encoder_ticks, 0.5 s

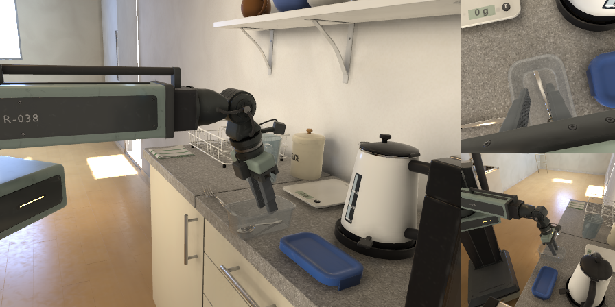R joints -46 30 1 -68 -3, 495 469 57, 25 29 -93, 75 -66 0, 29. Torso joints 644. Camera 650 -329 393, -29 92 -26, 95 31 3
1524,30,2063,1277,2016,29,644

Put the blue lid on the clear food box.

1524,32,2062,1268,2016,29,684
